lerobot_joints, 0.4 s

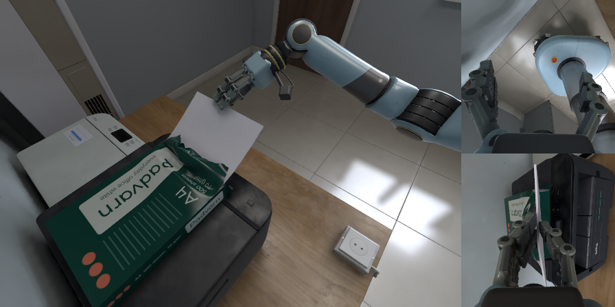R joints 44 63 59 89 -71 29, 595 -655 1135, 82 27 -50, -39 -39 -84, 3. L joints -12 0 125 0 -111 0, 283 241 759, 0 0 -100, 0 -100 0, 104. Torso joints 440. Camera 586 -201 1471, -1 -65 -76, -100 6 -4
{"right_j1.pos": 44.1, "right_j2.pos": 62.8, "right_j3.pos": 58.8, "right_j4.pos": 89.0, "right_j5.pos": -70.6, "right_j6.pos": 28.9, "right_grip.pos": 3, "left_j1.pos": -11.8, "left_j2.pos": 0.1, "left_j3.pos": 125.3, "left_j4.pos": 0.1, "left_j5.pos": -111.2, "left_j6.pos": 0.0, "left_grip.pos": 100, "t1.pos": 440.1}

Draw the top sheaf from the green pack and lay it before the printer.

{"right_j1.pos": 56.8, "right_j2.pos": 65.4, "right_j3.pos": 58.3, "right_j4.pos": 75.3, "right_j5.pos": -83.5, "right_j6.pos": 34.1, "right_grip.pos": 0, "left_j1.pos": -11.8, "left_j2.pos": 0.1, "left_j3.pos": 125.3, "left_j4.pos": 0.0, "left_j5.pos": -111.2, "left_j6.pos": 0.0, "left_grip.pos": 100, "t1.pos": 440.1}
